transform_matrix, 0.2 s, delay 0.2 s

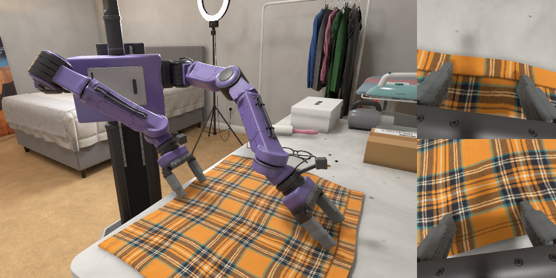R 467 229 33, 43 45 -78, 72 -70 -1, 94. L 734 523 34, 54 54 -64, 71 -70 0, 94. Camera 1180 163 444, -93 16 -34, 18 98 -2
right matrix: 0.545 0.718 0.433 0.467 0.557 -0.696 0.454 0.229 0.627 -0.006 -0.779 0.033; gripper: 0.094
left matrix: 0.451 0.711 0.539 0.734 0.459 -0.703 0.544 0.523 0.766 0.002 -0.643 0.034; gripper: 0.094

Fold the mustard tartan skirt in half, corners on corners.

right matrix: 0.545 0.719 0.432 0.466 0.557 -0.695 0.454 0.229 0.627 -0.006 -0.779 0.020
left matrix: 0.450 0.711 0.540 0.735 0.459 -0.703 0.544 0.523 0.766 0.003 -0.643 0.022
